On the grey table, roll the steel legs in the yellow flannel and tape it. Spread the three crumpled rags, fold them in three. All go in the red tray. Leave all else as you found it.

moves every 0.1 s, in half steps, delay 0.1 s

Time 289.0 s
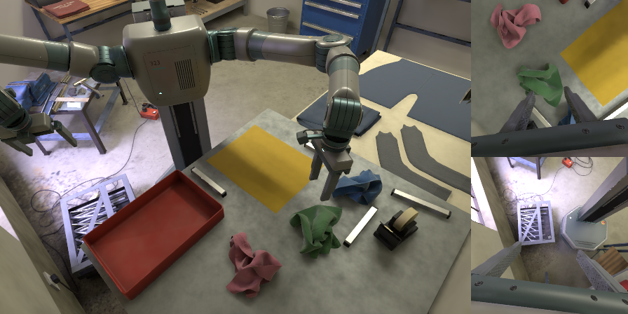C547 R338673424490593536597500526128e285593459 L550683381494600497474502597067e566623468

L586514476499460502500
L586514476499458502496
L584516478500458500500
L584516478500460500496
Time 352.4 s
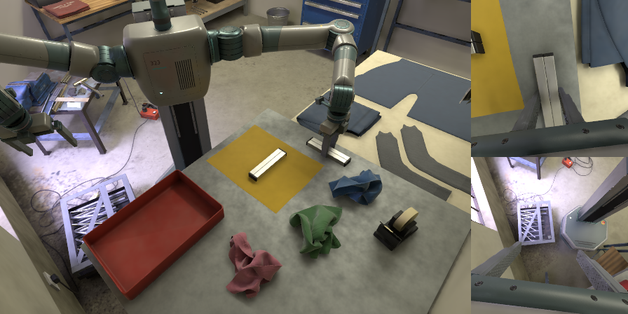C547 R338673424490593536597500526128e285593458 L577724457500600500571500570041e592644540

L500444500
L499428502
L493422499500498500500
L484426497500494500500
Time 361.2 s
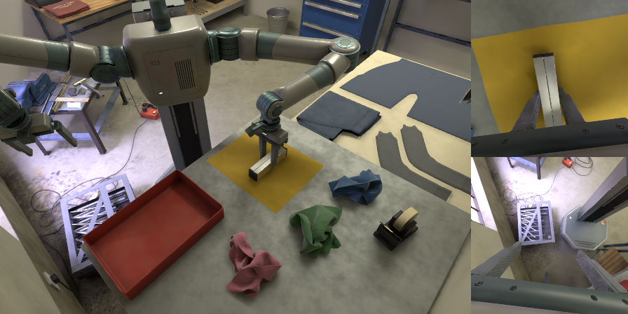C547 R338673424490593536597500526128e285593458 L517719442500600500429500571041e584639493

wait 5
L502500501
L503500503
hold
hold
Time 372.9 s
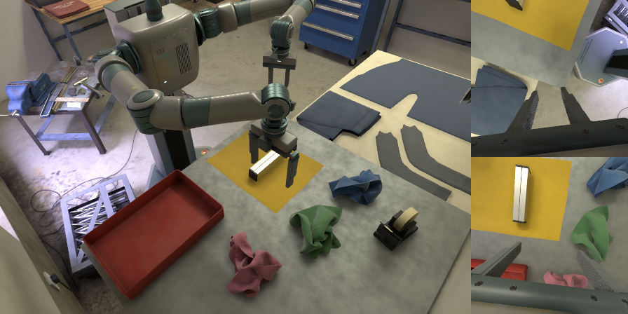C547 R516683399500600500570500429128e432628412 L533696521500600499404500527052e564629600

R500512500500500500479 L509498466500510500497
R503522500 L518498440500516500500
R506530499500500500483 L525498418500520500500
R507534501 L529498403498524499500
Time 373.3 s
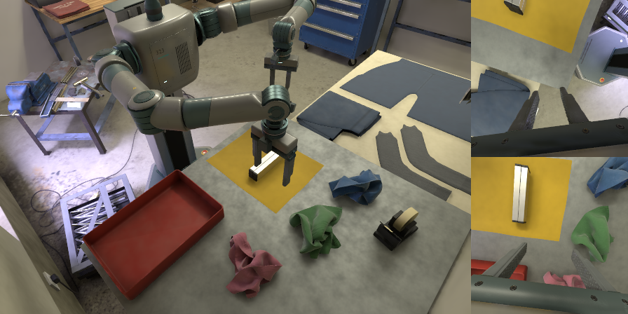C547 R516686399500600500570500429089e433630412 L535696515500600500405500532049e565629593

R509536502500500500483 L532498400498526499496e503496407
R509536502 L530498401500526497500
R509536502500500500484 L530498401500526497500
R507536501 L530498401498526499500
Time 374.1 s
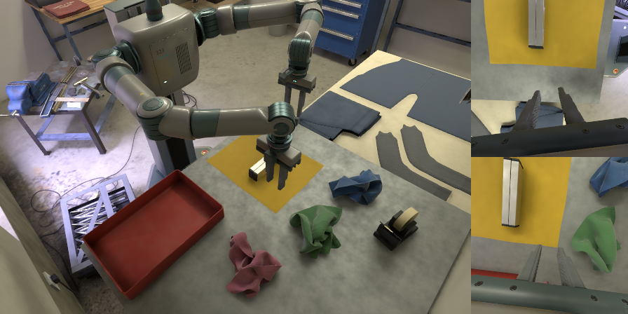C547 R520698399500600500570500429036e435636413 L545696483499600500418499557041e564629566

R502538501 L533500401498524499497e477504404
R502536501 L532508403500520497500e473504406
R499536502 L532516405500516497500
R499536502 L531526407
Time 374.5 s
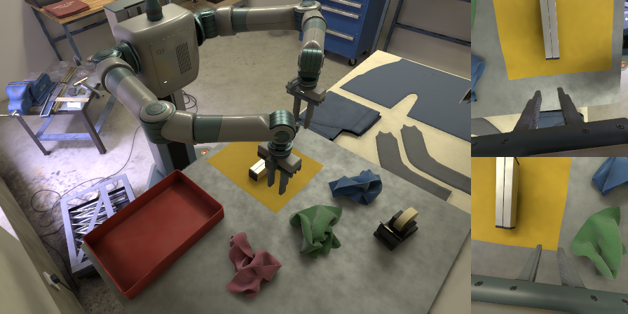C547 R521705398500600501570500429036e436640414 L551697464499600500427499569038e559629547

R499538502 L531536410
R499538502 L532542413
R499538502 L530546414498500499497
R497538503 L527552424
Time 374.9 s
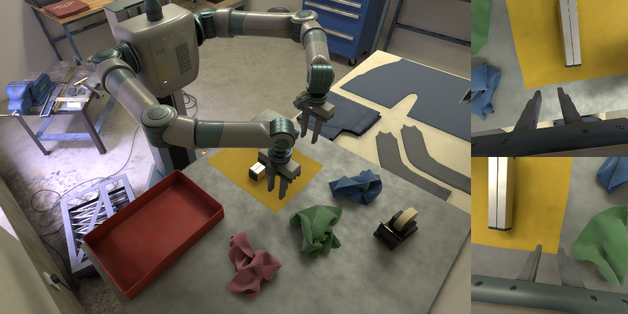C547 R521711398500600500570500429036e436643414 L556702451500600501430499571038e554633536

R496536502 L523558436
R496532502 L515566458
R499528502 L509568476
R499524502 L502560491
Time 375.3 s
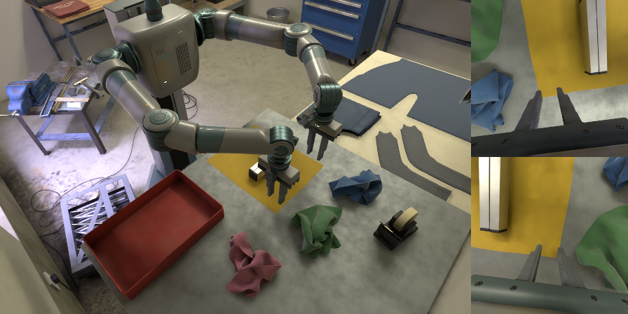C547 R521717398500600501570500429036e436647413 L560712439499600501430499571035e547639524

R497518503 L501546498
L499526502
L499512502
hold
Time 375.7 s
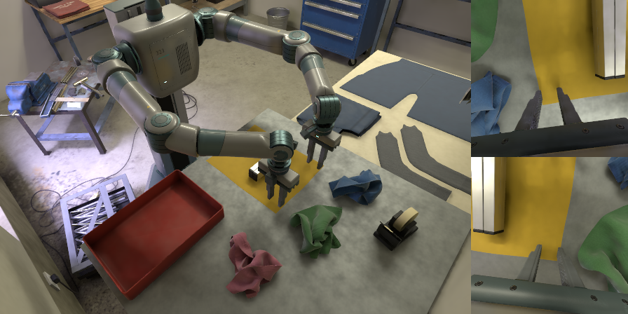C547 R521721398500600501570500429036e436649414 L561720438500600500430500571035e546644522

R499498502
hold
hold
R499500502 L497500503
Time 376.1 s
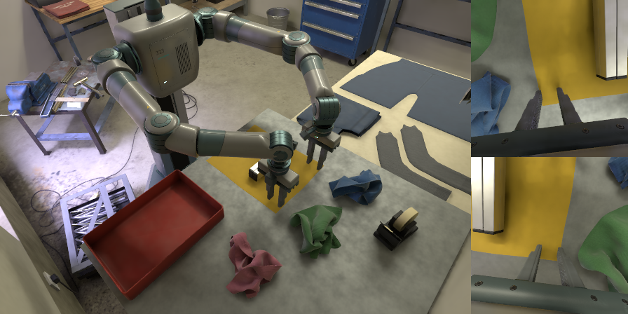C547 R521721398500600500570500429036e436649414 L561721438500600500430500571035e546645522

R499502502 L497502503
R499506502 L497506503
R500510503 L499508502
R500510503497498500500 L499510502
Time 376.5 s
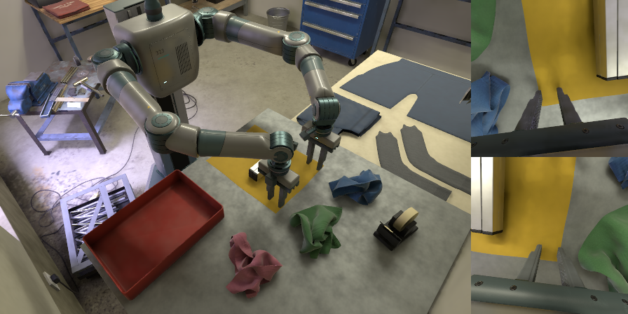C547 R521722398500600501570500429036e437650414 L561722438500600500430500571035e547645522

R502510501 L499510502
R499506502 L499508502
R499504502500500500500
R497502500
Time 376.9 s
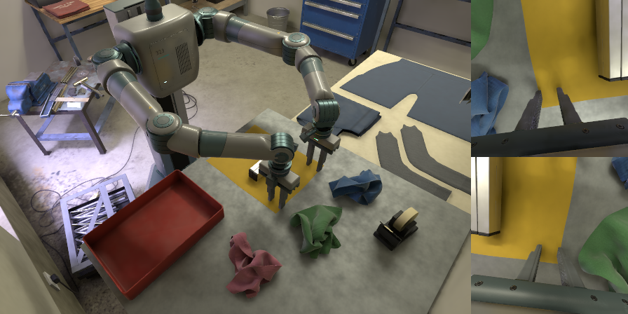C547 R521724398500600499571500430036e437650414 L561724438500600500430500571035e546646522

hold
L497498503
hold
hold
hold
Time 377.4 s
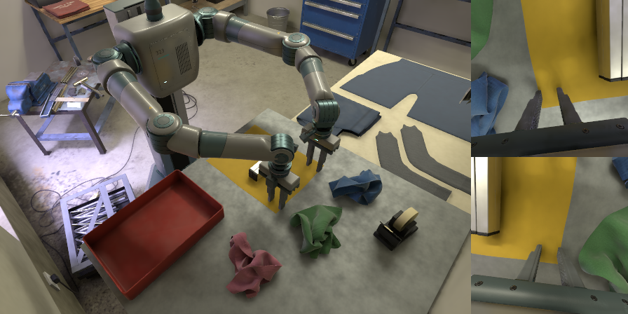C547 R521724398500600500571500429036e437651415 L561724438500600500430500571035e546646522

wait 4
L496498502
R497502503 L496500502
R497504503 L496502502
R497506503 L499504502
R499506502 L499506502
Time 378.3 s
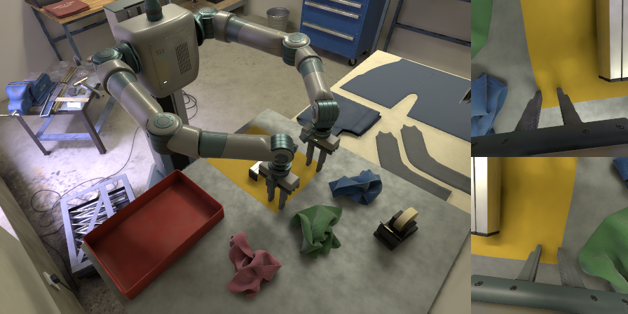C547 R521725398500600500571500429036e437651415 L560724438500600500430500571035e546646522

R499508502500500500497 L499506502
R497506503500500500504 L497506503498500499495
hold
R495506503500500500495 L496506505500498500496
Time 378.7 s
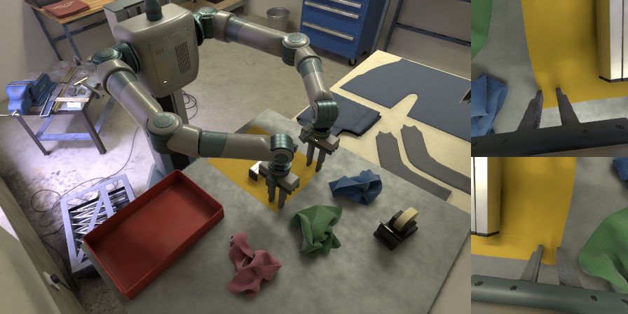C547 R521725398500600500571500429030e438651415 L560725438500600499430501571030e546647522

R493506505 L495506506
R493506505500500500496 L495506506500500500495
R493506505 L494504508
R493506505500500500496 L494504508500500500496
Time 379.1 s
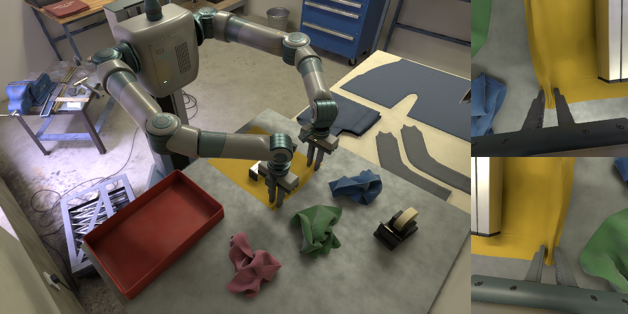C547 R521725399500600500571499429021e437651414 L560725438500600499429501571021e547647523

R492504507
R492504507500500500495 L495506506500500500496
R492506507 L495506506
R493504505500500500497 L494504508500500500496
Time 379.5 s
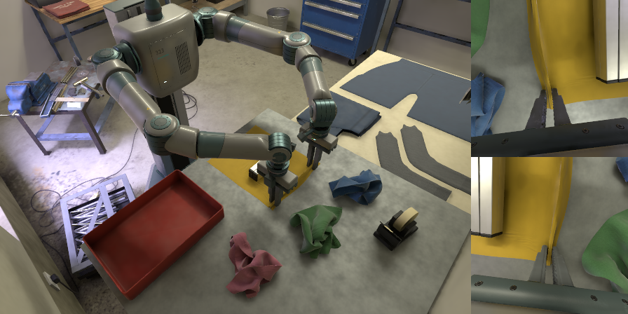C547 R520725400501600500571499429012e436651413 L559725439500600499429501571013e548647524

R493504505
R492506504502500501497 L497504507500500500497
R492506504 L495506506
R492506504 L494506508
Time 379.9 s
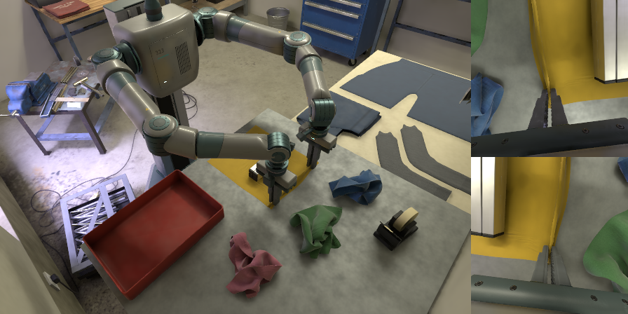C547 R520725400501600500571500430007e435651413 L559725440500600499429501571007e548646525

R492504507 L494504508
R493506505499500502500
hold
hold
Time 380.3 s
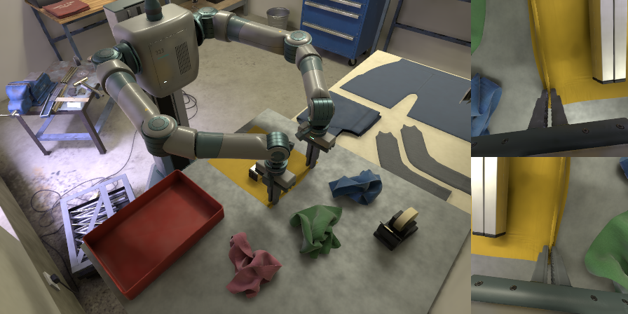C547 R519725401500600500571500430007e434651412 L558725440500600499429501571007e549646525

L497506503
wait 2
R492492507 L498492506502500501500
R487476510502502501500 L495478509
R484460513498502499500 L491460511501500498500
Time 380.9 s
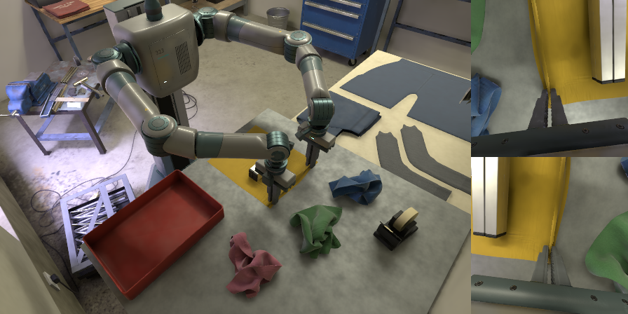C547 R519725401500600500571500430007e434651412 L558725441500600499429500571007e549646525

R483444515495502493500 L487446516497500495500
R477440520490500490500 L480438522490500490500
R473438524486500486500 L474438526486500486500
R469440529484500482500 L471440530484500482500
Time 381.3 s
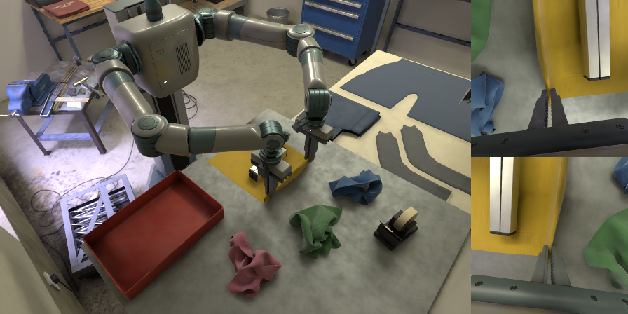C547 R516716403504600496570495429007e429647409 L556716443504600497430505571007e551642529

R467444532482500481500 L467446535482500481500
R461450536479500478500 L462450538479500478500
R457456540478500477500 L457456540478500477500
R454464545476500476500 L455464543476500476500
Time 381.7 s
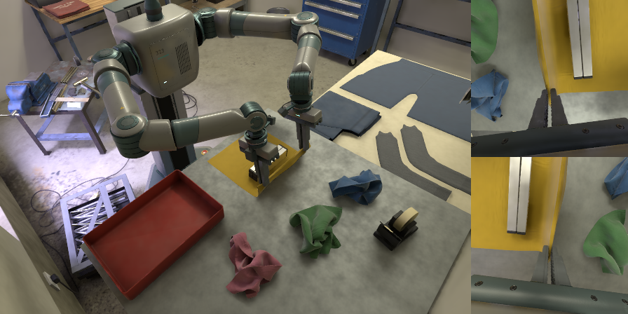C547 R511707409515598485569478431007e418641403 L550707448516598485431521569007e557635540

R451472548476500476500 L452472546476500476500
R452482546476500476500 L452480546476500476500
R455488543476500476500 L455488546476500476500
R457498540476500476500 L458498543476500476500
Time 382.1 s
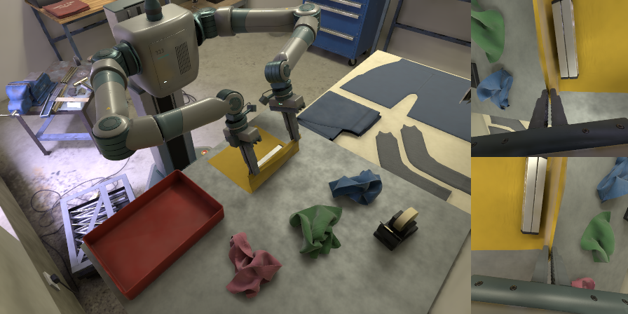C547 R503703416529591471564459435006e408639399 L543703456529591471436541565007e560631550

R459506539476500476490 L460506540476500476500
R462516534474500474500 L464516535474500474500
R467522532474500474500 L467524532474500474500e504534501
R471530530476500476500 L470530527476500476500
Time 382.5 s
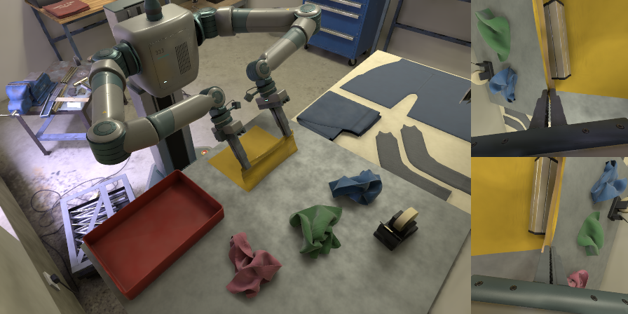C547 R497704422542581458557441443002e404642397 L537704462542581459443559557005e562633554

R476530527479500478500 L473530524479500478500
R480532522482500481500 L477532520482500481490
R485530516484500485500 L483528515484500485500
R488526511489500488500 L488528511489500488500
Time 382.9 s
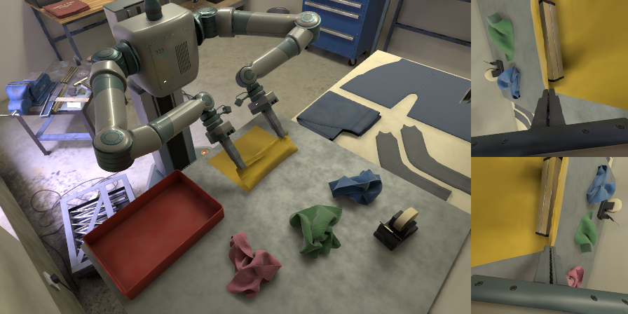C547 R493709426551569449549428451002e404650398 L533710466551569449451572549002e562641553

R492522509492500494500 L491524508
R495514506
R496508505498500499500 L496506505498500499500
hold
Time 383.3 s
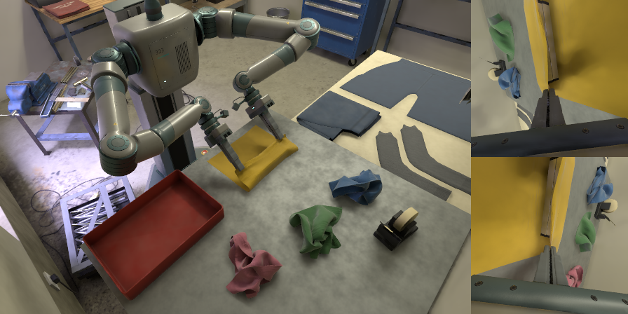C547 R492713428553565446546424454002e405655398 L532713467554565447454576546002e561646551

hold
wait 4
R500498500 L500500500
hold
hold
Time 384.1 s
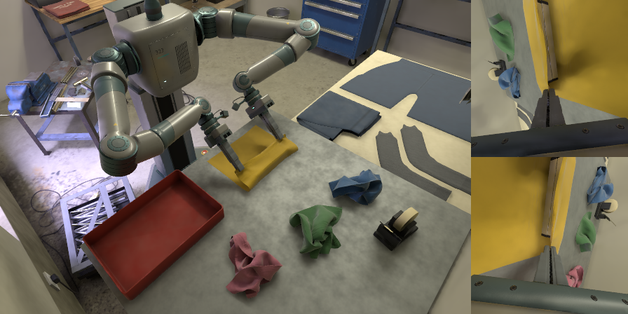C547 R492714428554565446546424454002e405656398 L532714467554565446454576546002e561647552

hold
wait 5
R499498502500500500524 L499498502500500500524
hold
hold
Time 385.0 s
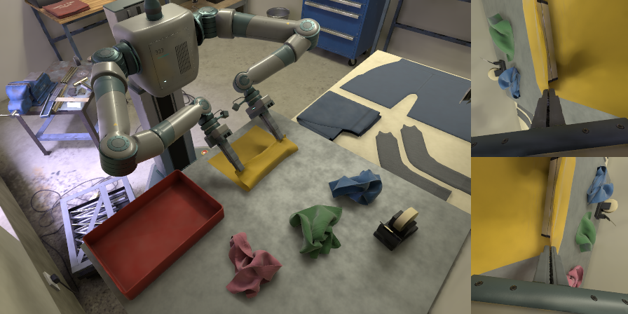C547 R492714428554565446546424454026e405656398 L532714467554565446454576546016e561647552

hold
hold
hold
R493498505 L493496505
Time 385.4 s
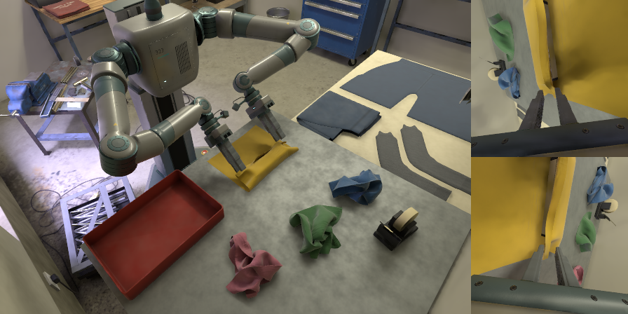C547 R492713428554565446546424454026e405656398 L532714467554565446454576546026e561647552

R488496511 L488496511
R479494519 L479494519
R474492526e507500503 L473494524
R472490529e509496502 L470490527
